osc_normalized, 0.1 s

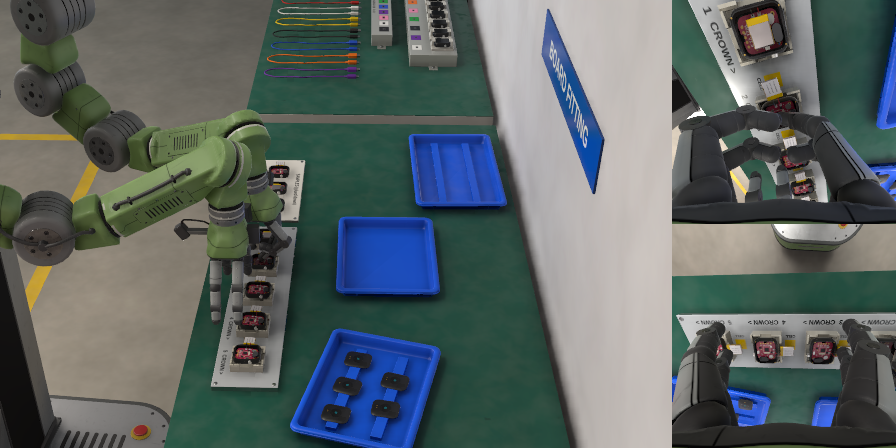R 448 -101 867, 1 -5 -100, -8 100 -5, 126, tips 18 -74 147, 18 74 147, -18 74 147, -18 -74 147. L 475 46 844, 9 -1 -100, 98 -18 9, 0, tips 0 -2 145, 18 -11 108, -18 -11 108, -18 12 108. Base. Camera 776 -1388 1883, -9 83 -55, 99 11 0

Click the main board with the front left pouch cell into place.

[0.000, 0.000, 0.000, 0.000, 0.000, 0.000, -1.00, 0.000, 0.000, 0.000, 0.000, 0.000, 0.000, 0.000, 0.000, 0.000, 0.000, 0.000, 0.000, 0.004, 0.004, -0.016, 0.000, 0.000, 0.000, 0.99, 0.000, 0.000, 0.000, 0.000, 0.000, 0.000, 0.000, 0.000, 0.000, 0.000, 0.000, 0.000, 0.000, 0.000, 0.000]
